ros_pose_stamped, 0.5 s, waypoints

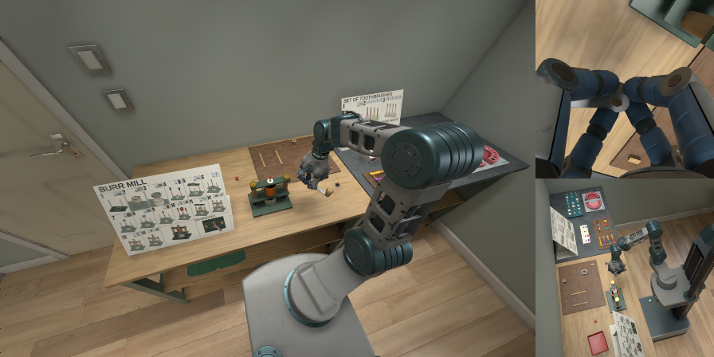R 428 -149 977, 5 3 -100, 97 -25 4, 13, tips 0 -20 156, 11 0 156, 0 12 156, -21 0 156. Base. Head -15 50. Camera 15 143 1562, 62 -17 -76, -26 -97 0
pose: {position: {x: 0.4281, y: -0.1493, z: 0.9772}, orientation: {x: 0.790, y: 0.612, z: 0.030, w: 0.001}}
gripper: {position: 0.0130}
thumb: {thumb_x: 0.0000, thumb_y: -0.0202, thumb_z: 0.1559}
index: {index_x: 0.0112, index_y: 0.0000, index_z: 0.1559}
middle: {middle_x: 0.0000, middle_y: 0.0119, middle_z: 0.1563}
ring: {ring_x: -0.0213, ring_y: 0.0000, ring_z: 0.1558}
base: {forward: 0.0000, left: 0.0000, turn_left: 0.000}
head: {pan: -0.264, tilt: 0.871}

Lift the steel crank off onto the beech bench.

pose: {position: {x: 0.4203, y: -0.1778, z: 0.8704}, orientation: {x: 0.790, y: 0.611, z: 0.046, w: 0.006}}
gripper: {position: 0.0000}
thumb: {thumb_x: 0.0000, thumb_y: 0.0072, thumb_z: 0.1385}
index: {index_x: -0.0266, index_y: 0.0000, index_z: 0.1240}
middle: {middle_x: 0.0010, middle_y: -0.0279, middle_z: 0.1214}
ring: {ring_x: 0.0185, ring_y: 0.0000, ring_z: 0.1258}
base: {forward: 0.0001, left: 0.0000, turn_left: 0.000}
